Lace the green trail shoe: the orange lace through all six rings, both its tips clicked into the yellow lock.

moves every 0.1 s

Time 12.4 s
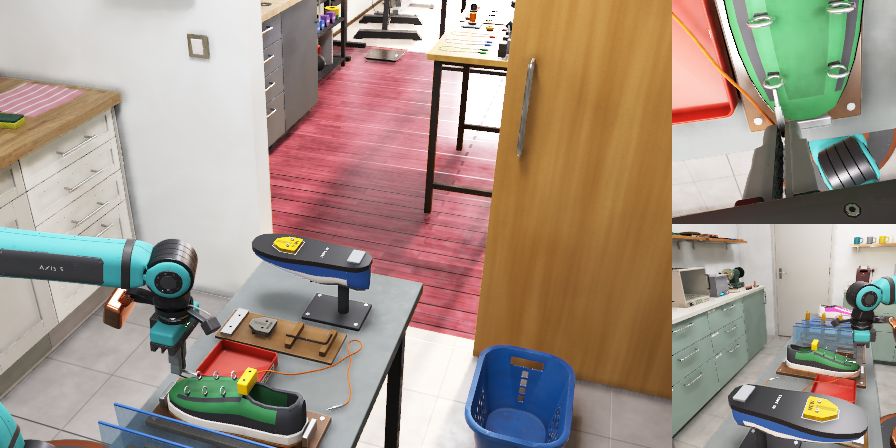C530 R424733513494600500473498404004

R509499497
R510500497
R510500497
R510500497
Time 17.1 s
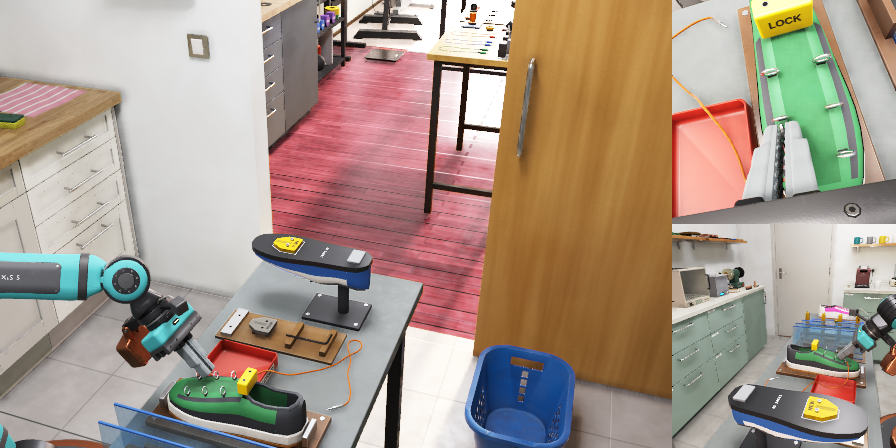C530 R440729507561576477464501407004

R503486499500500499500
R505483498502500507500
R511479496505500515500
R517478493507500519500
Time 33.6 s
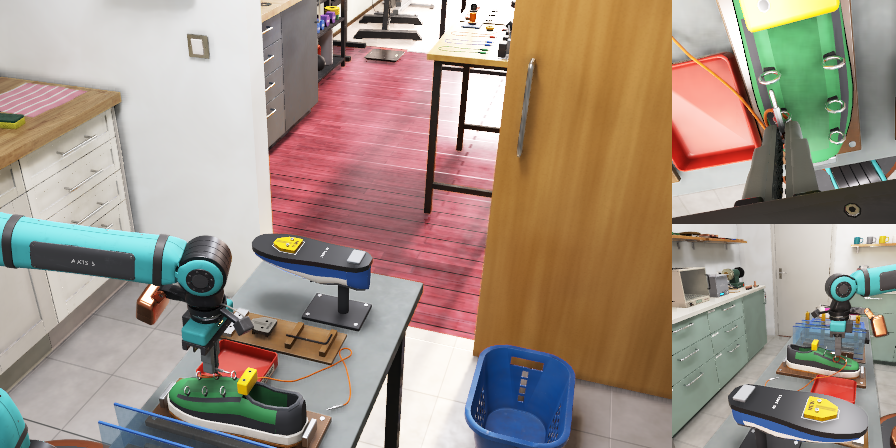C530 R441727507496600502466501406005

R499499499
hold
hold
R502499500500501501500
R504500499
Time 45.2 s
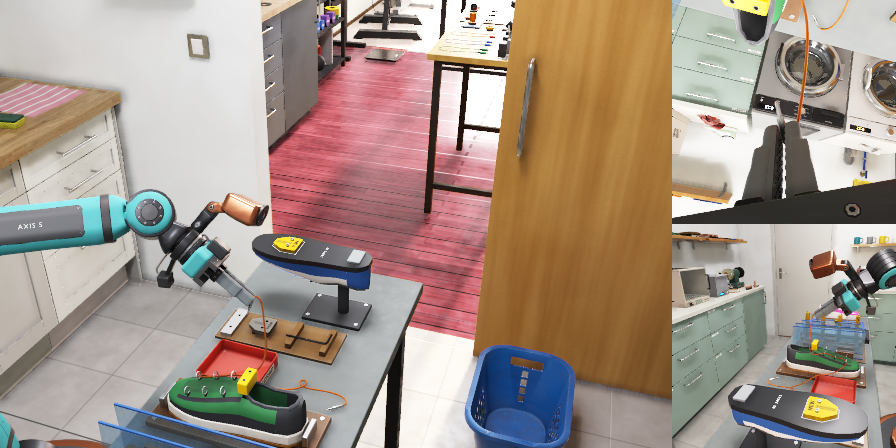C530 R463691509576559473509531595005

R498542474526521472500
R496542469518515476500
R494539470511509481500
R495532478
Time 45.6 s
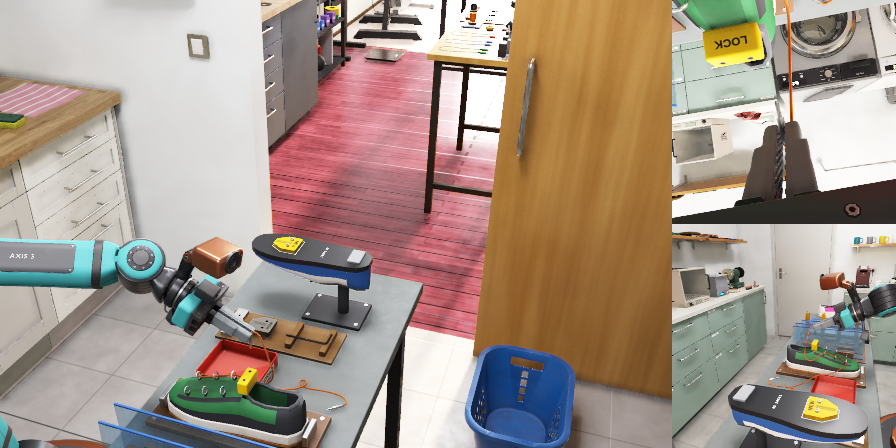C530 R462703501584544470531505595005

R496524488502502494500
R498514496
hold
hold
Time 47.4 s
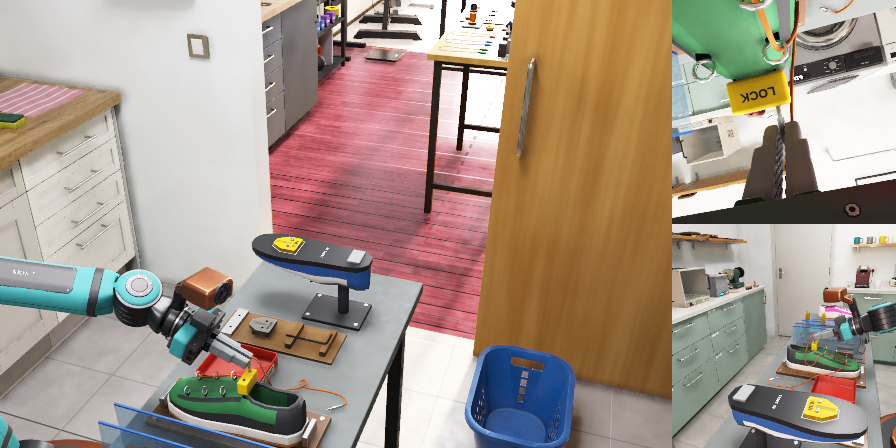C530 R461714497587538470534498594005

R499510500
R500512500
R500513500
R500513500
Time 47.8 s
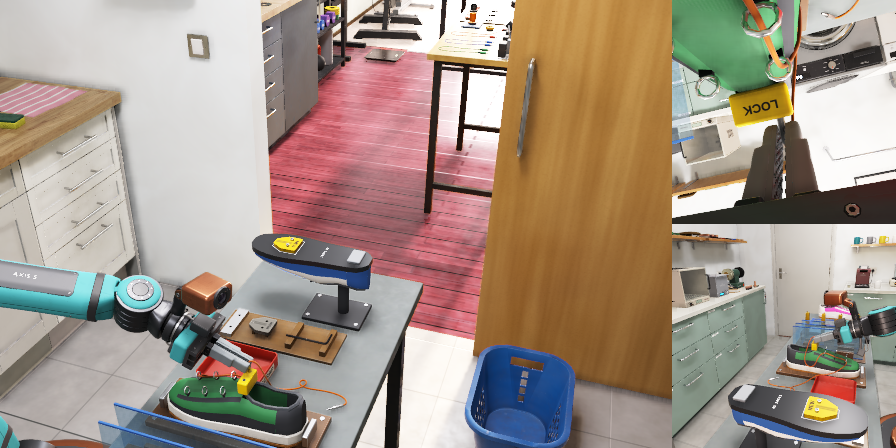C530 R461716497588537470533498594005

R500512500
R500512500501500502500
R500508500
R500502500
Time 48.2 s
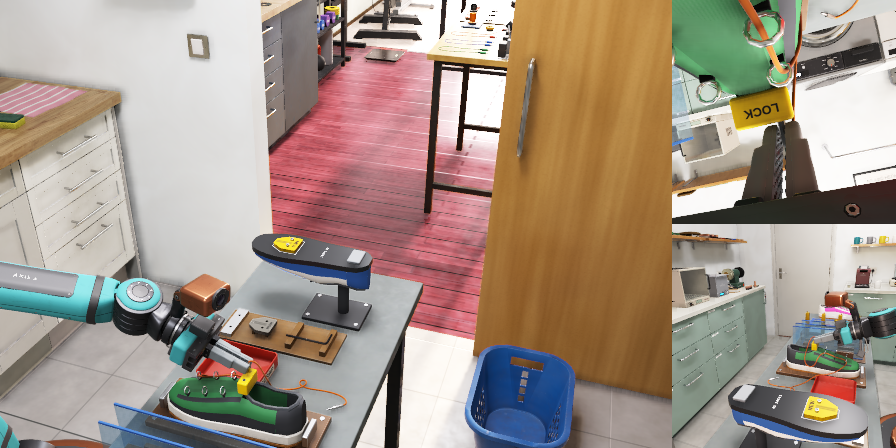C530 R461717497588536470533498594005

R500501500
hold
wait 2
R500500500
R500499500
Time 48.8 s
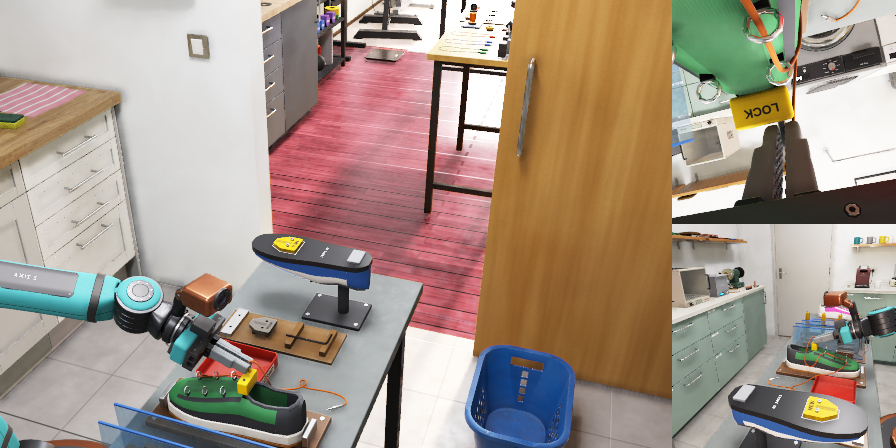C530 R461717497588538470533498594005

R500498500
R500497500
hold
hold
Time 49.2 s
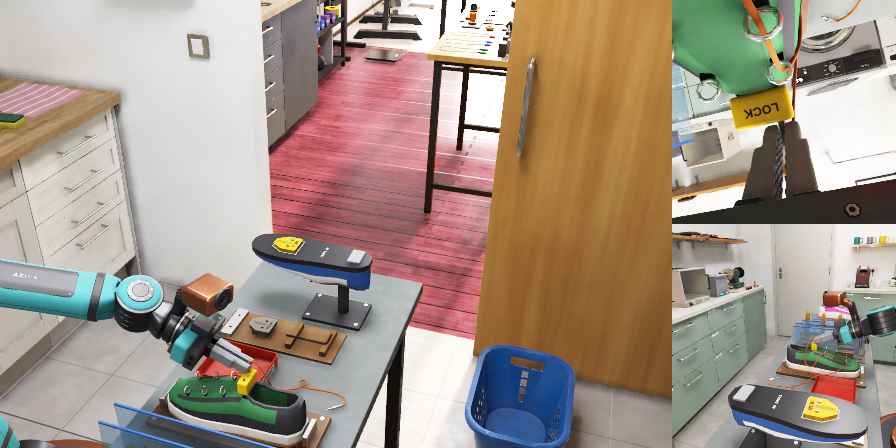C530 R461717497587539470533498594005

hold
R499498500
R499499500
R499500500
R499500500500500500510
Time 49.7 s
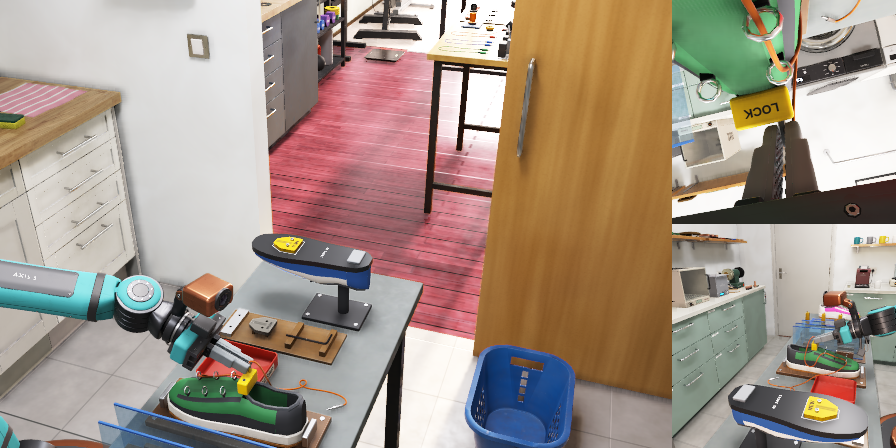C530 R461717497587538470533498594005

R500500500500500500507
hold
hold
R499499501
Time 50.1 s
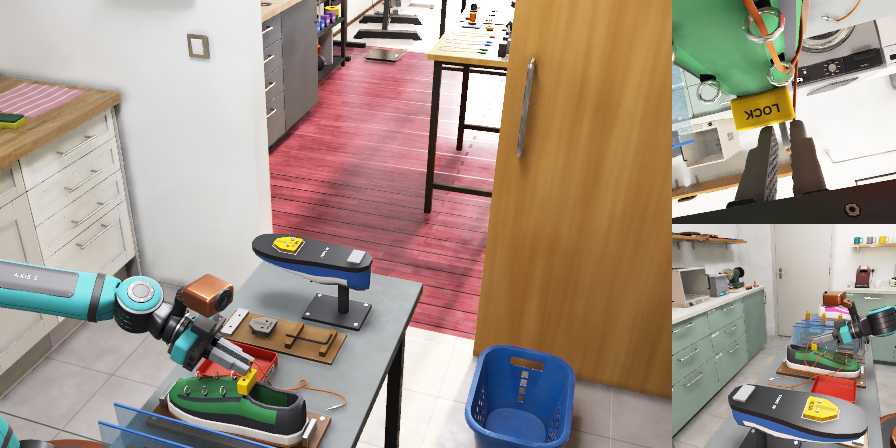C530 R461717497587538470533498594012

R494497502
R489495504
R487492505500501503500
R487491505501501507503
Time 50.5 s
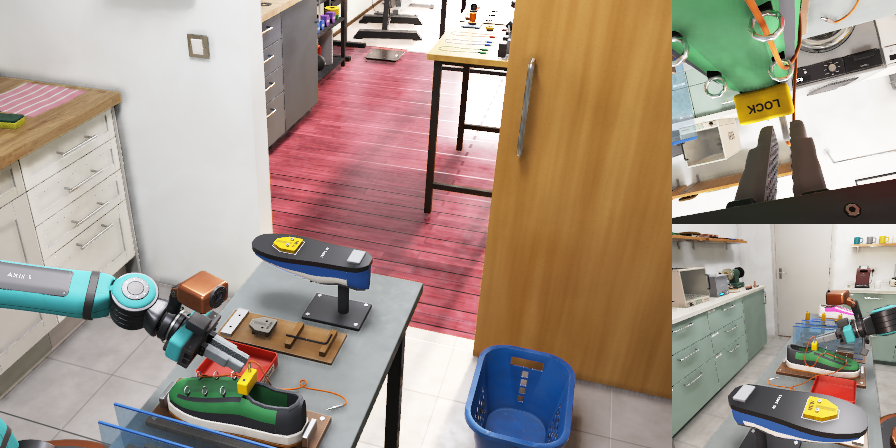C530 R458716497587539470534498594012

R487487507502500513500
R487484510503498519505
R500485515499492525500
R519487518494486529500
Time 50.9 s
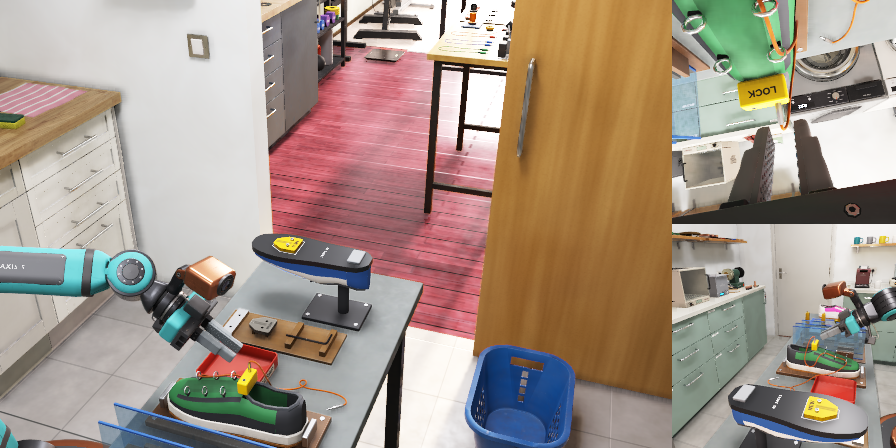C530 R456711500578557473531504595018

R541492519489479531500
R559495519486473531500
R570498518485468529503
R576500518485464527500
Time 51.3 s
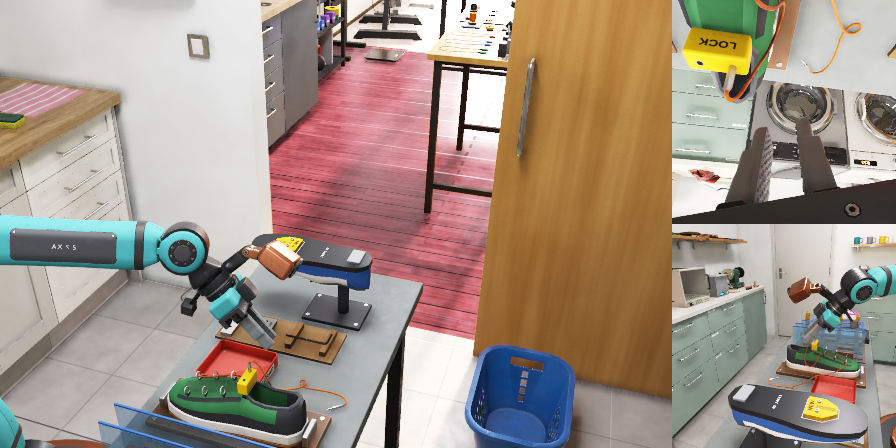C530 R474710506561577483498523597021

R577504517487462526500
R576509515489461526500
R569518512492463527503
R556532507496467529500
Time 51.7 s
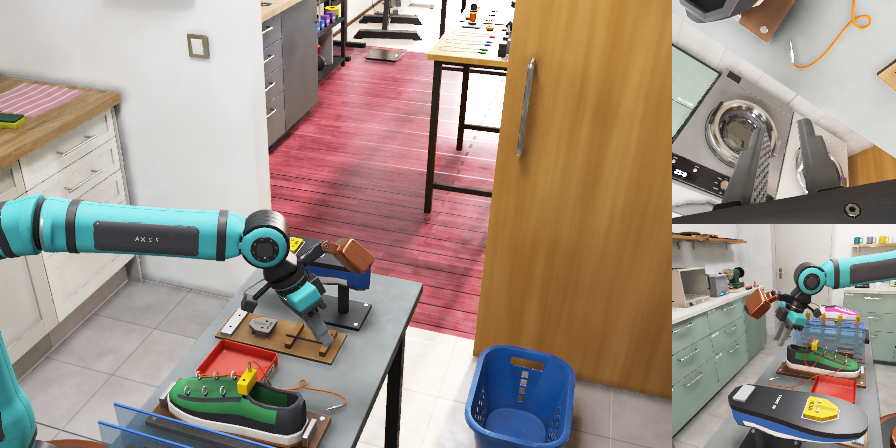C530 R498713510540591494452526584024

R538547501499476530500
R518560495501485531500
R503565492501493527500
R496562492500498521500
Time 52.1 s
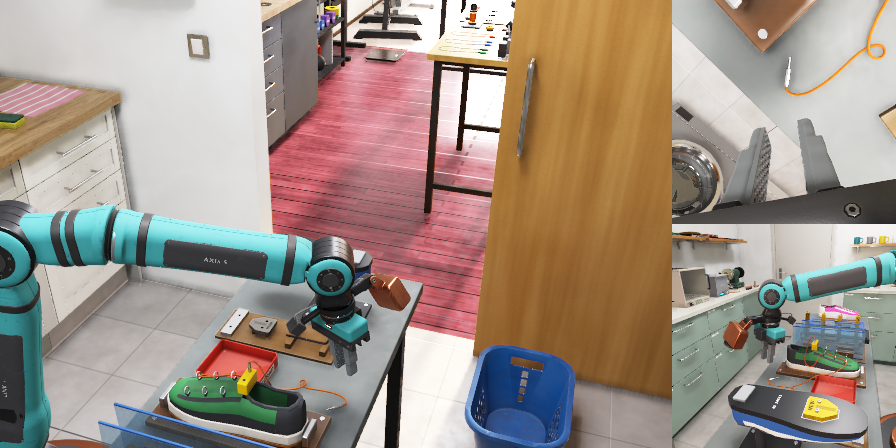C530 R505732509509600500433506574024

R495551493500500514500
R496537496
R498523498
hold
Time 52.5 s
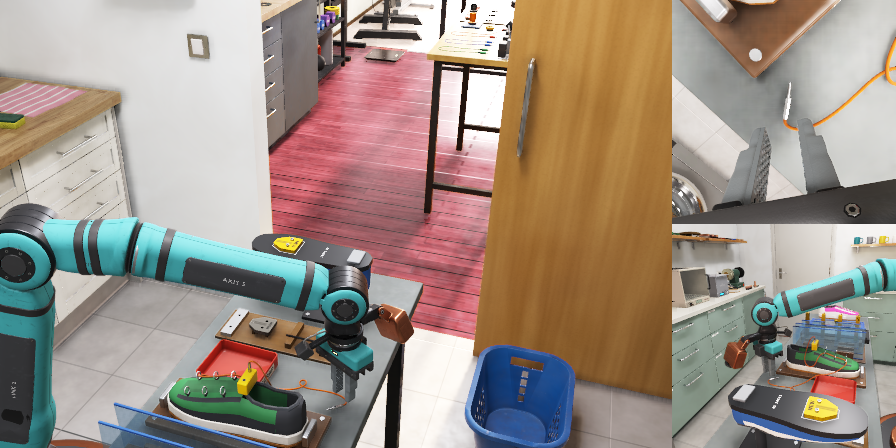C530 R504744508500600500433500574024

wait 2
R499499500
hold
R499499500500499500500
R498501500500496500500
R498505501500491500500
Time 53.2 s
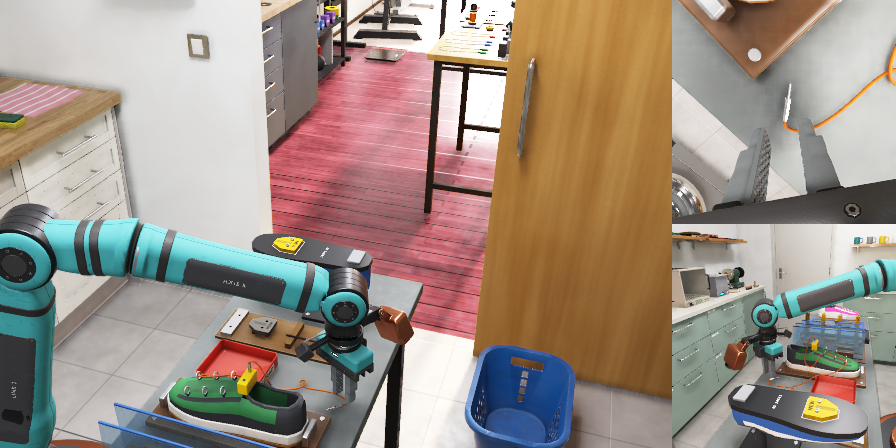C530 R504745508500600500432500573024

R498507502500487500500
R498509502500486500500
R498510502500489500500
R498512501
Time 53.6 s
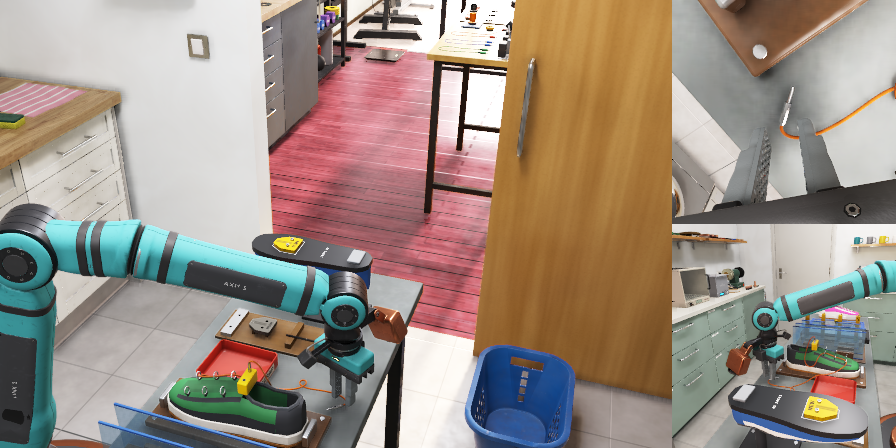C530 R503748509500600500423500563024

R499510500
R499507499
R499503499
hold
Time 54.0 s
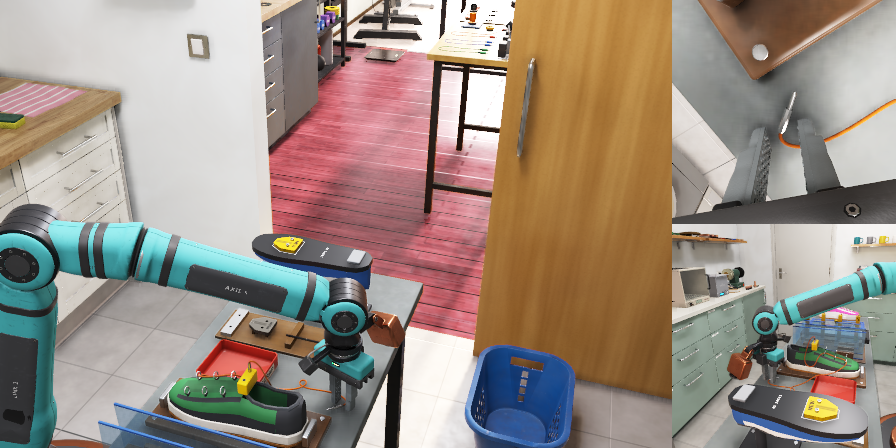C530 R503751509500600500421500562024

R499500500
R499499500500500500476
hold
hold
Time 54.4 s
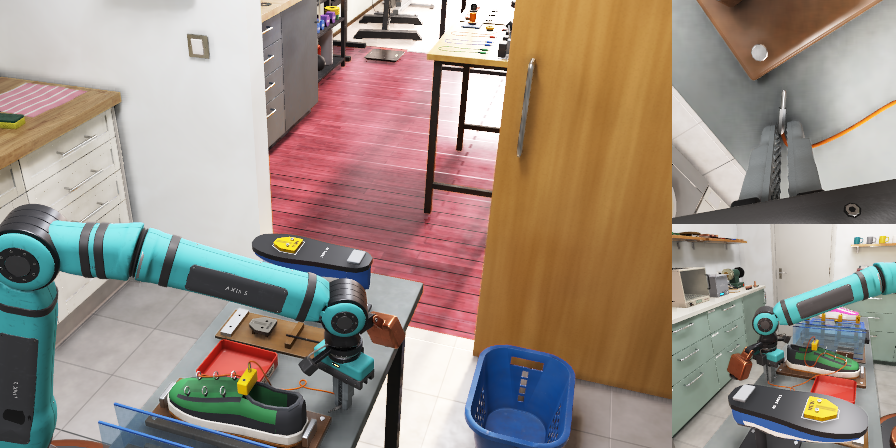C530 R503752509500600500421500562008

hold
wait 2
R499492500
R499483501
R499465504500499499500
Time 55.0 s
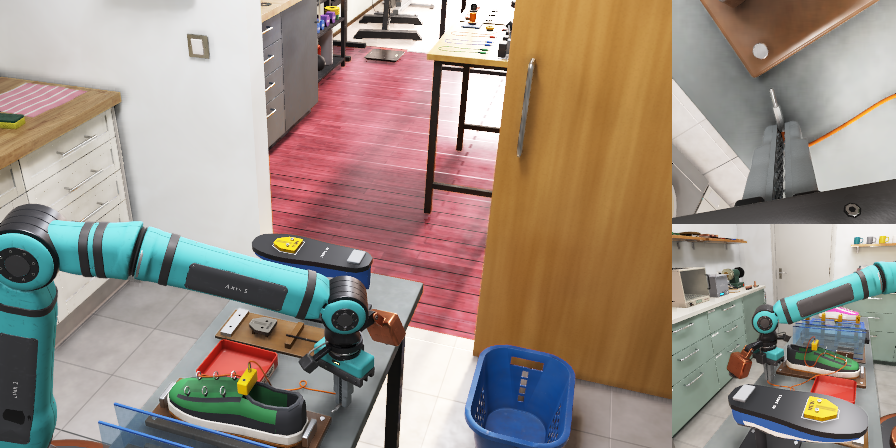C530 R504749509500600500421500562004

R497451507500496498500
R487442513500484495500
R474442518500469491500
R460451523499455486500
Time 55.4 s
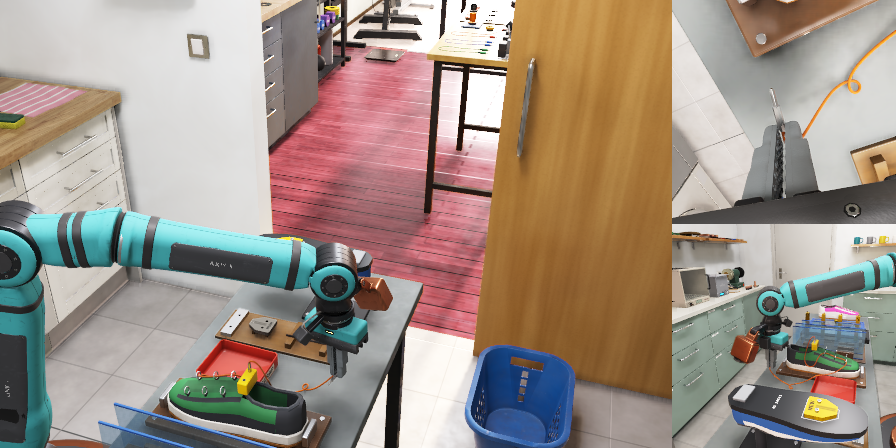C530 R501735512504600500414503551005

R451462525497447483500
R445473524493443482500
R442480523490442483500
R436484520485443485500
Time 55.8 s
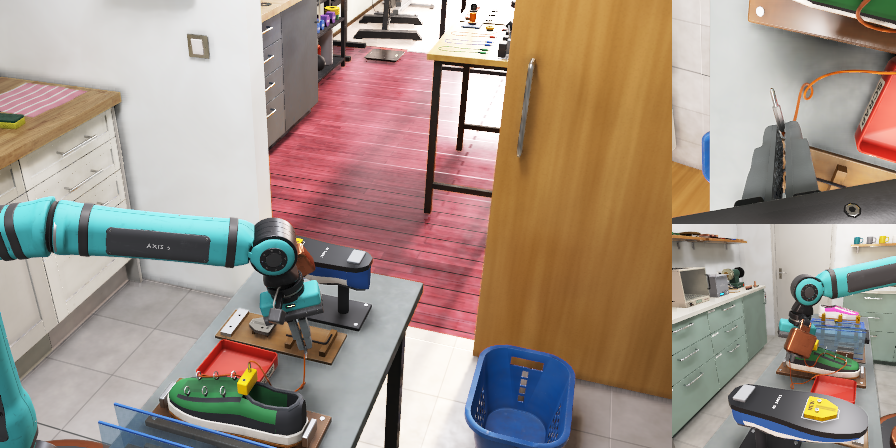C530 R483724521524597502404524484005

R431486517482445487500
R426489513479449490500
R424492509478454493500
R423495504478459497500
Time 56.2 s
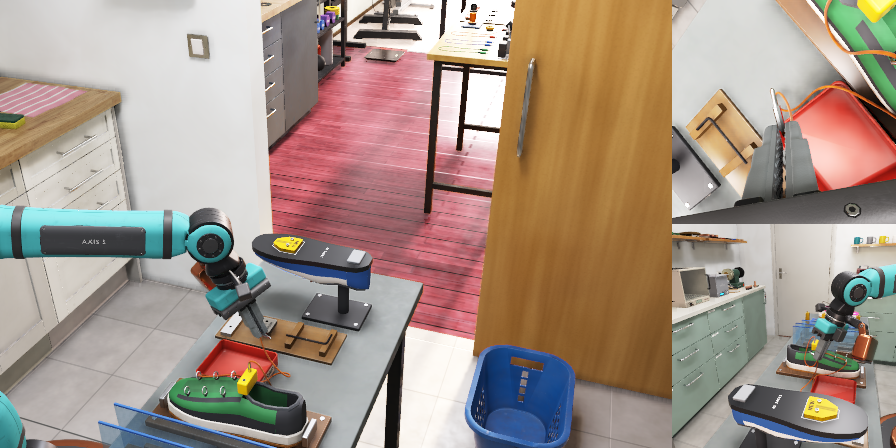C530 R460720526536593497432524431005

R423498499478463500500
R423501492481468504500
R426505485484473508500
R432512473492481515500
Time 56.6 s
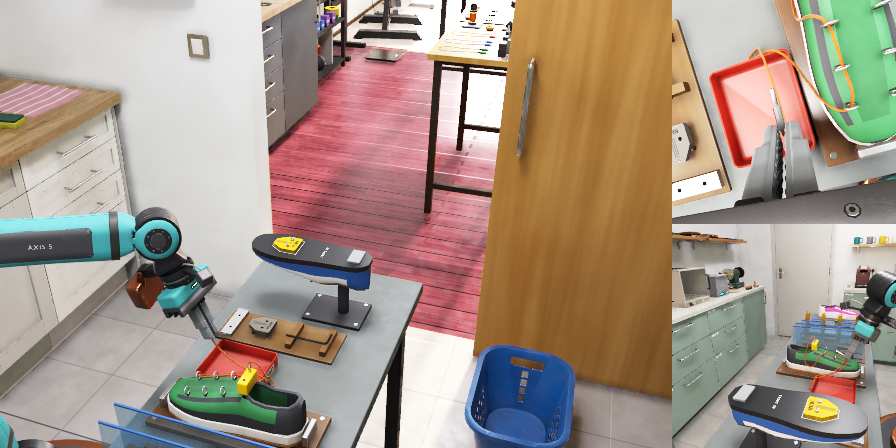C530 R436721523535593490460505408005

R440516463499488520500
R449517456505495525500
R458515454508499527500
R473515459508501525500
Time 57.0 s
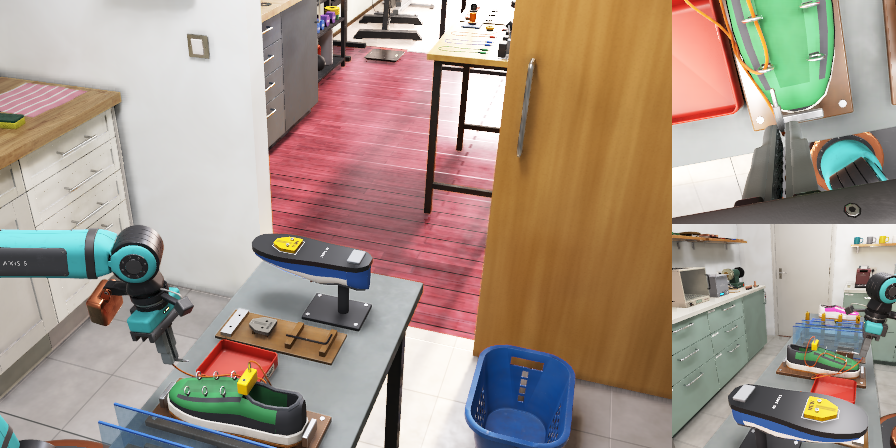C530 R420727510511599497467501405005

R487516466506501521500
R500517476504501514500
R506515486
R506510493
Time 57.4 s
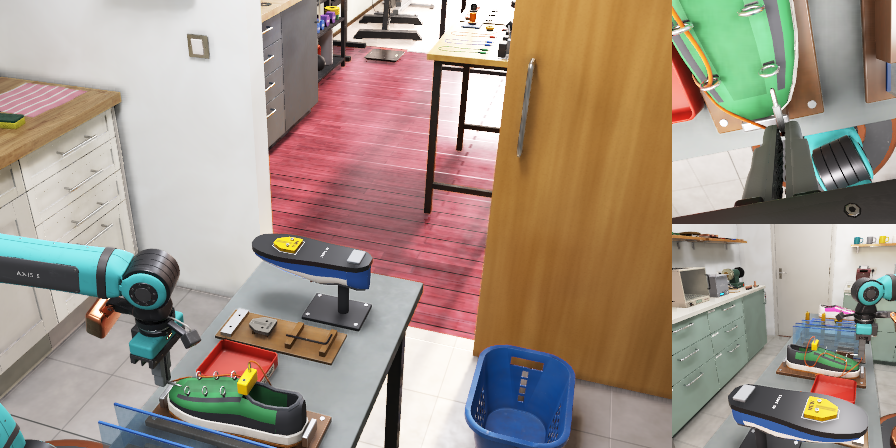C530 R419732503496600502467500406005

hold
hold
R500499500
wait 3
R501499500
R504499500500499501500
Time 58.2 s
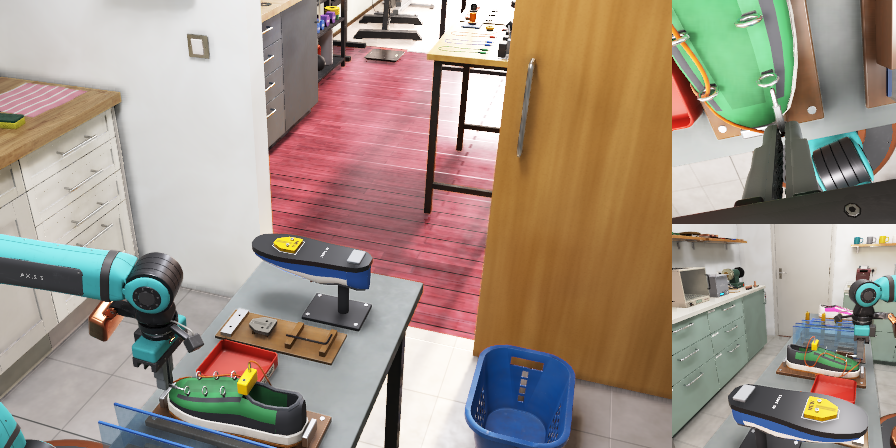C530 R420733502496600502466500406005

R507499499
R509500498
R510500497
R510500496
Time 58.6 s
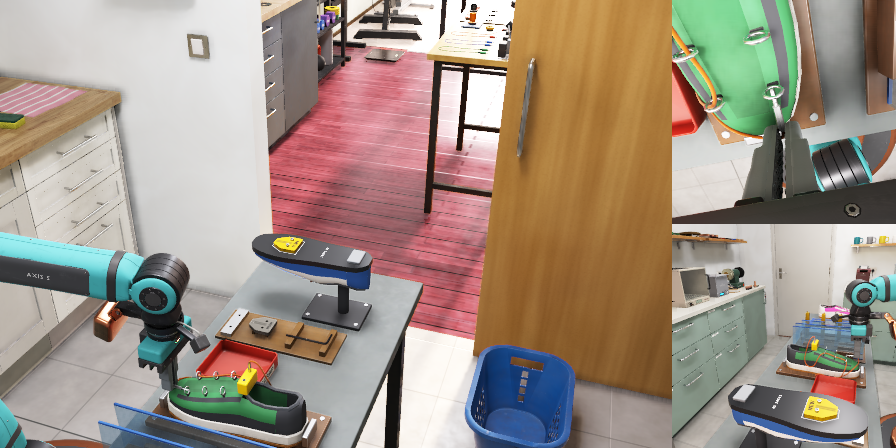C530 R422733502495600502467500406005

R510500496
R510500496
R509500497
R507499498
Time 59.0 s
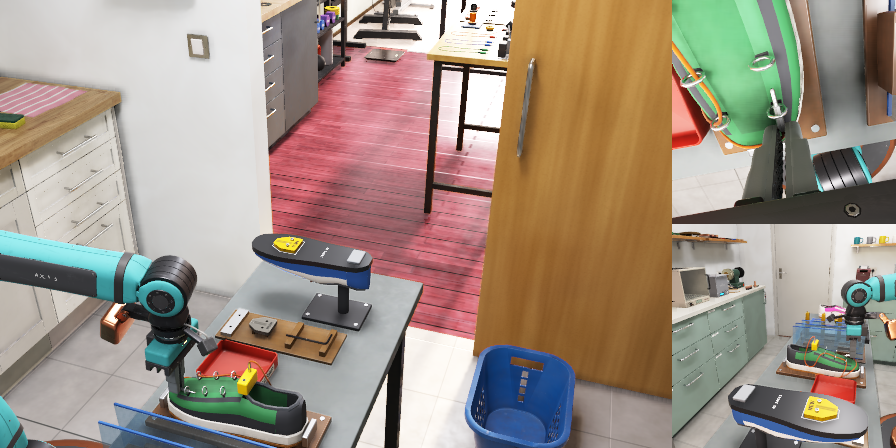C530 R426733500495600502467500405005

hold
hold
hold
hold
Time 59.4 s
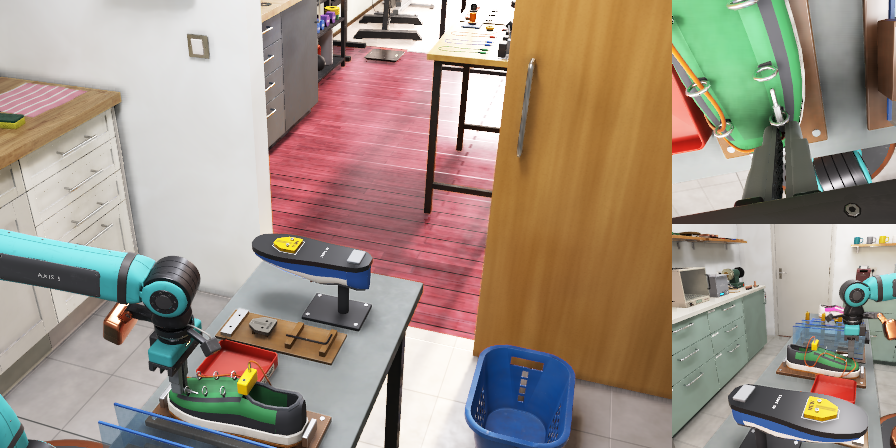C530 R427733500495600502467500405005

R499499500500500500510
R499499500500500500507
hold
hold
R499497501499500498500
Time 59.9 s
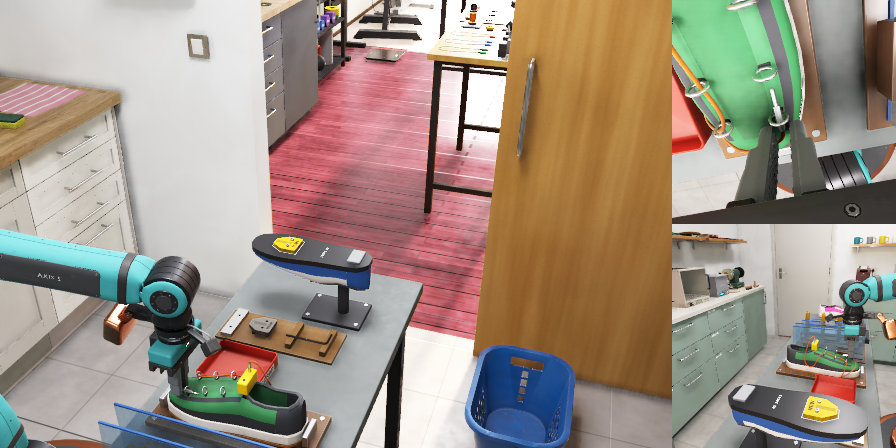C530 R427733500495600502467500405012

R497494502498501495500
R500490501497501492500
R506487498497501491500
R514488495497500491500
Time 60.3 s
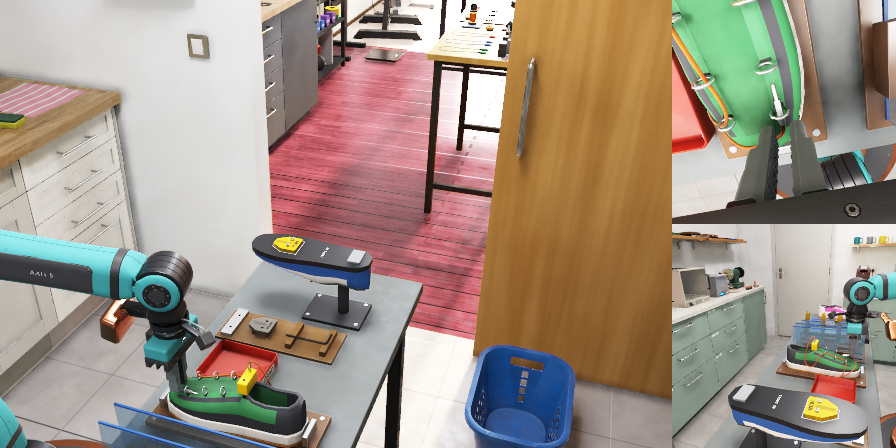C530 R427731500500600500467500406012

R519491493497500491500
R518498494498500492500
R513506496498500493500
R508511498
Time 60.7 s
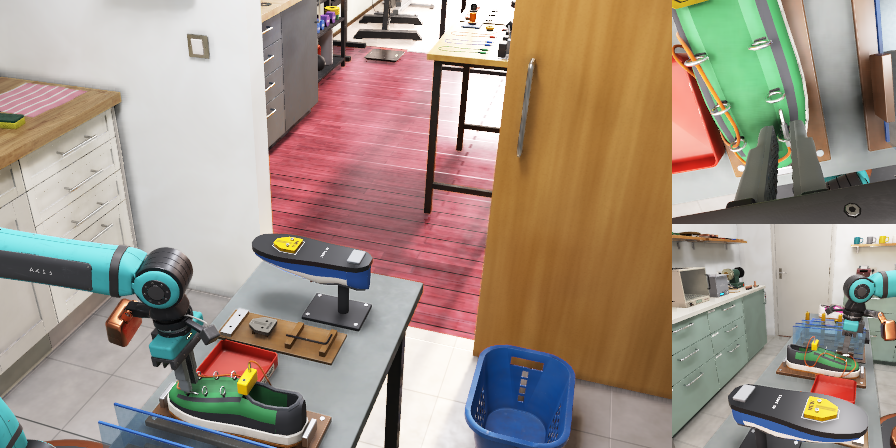C530 R433729498510599497466500406012

R504511499
R501508500
hold
hold
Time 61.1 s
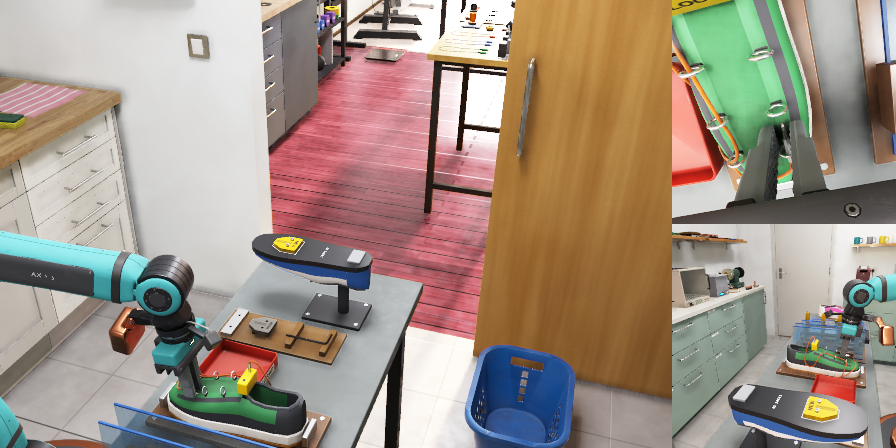C530 R434733497512599496467500406012

hold
R499499500500500500488
hold
hold
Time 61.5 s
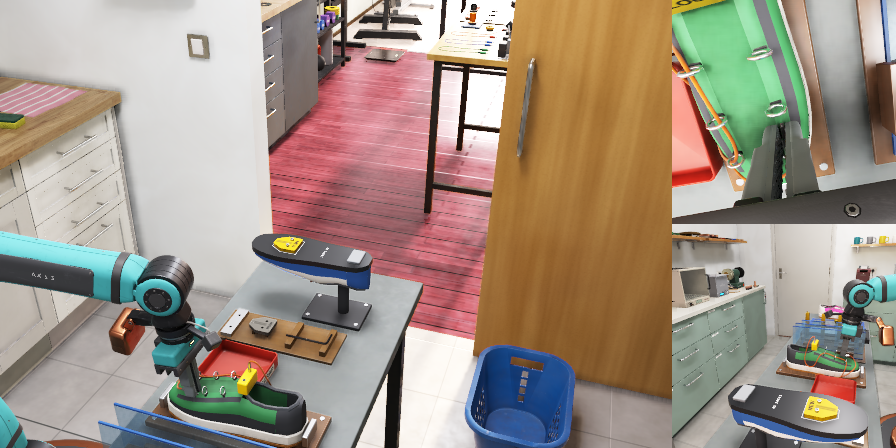C530 R434733497512599496467500406005

hold
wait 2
R500498500497500492500
R501497500495500485500
R501495500493500478500
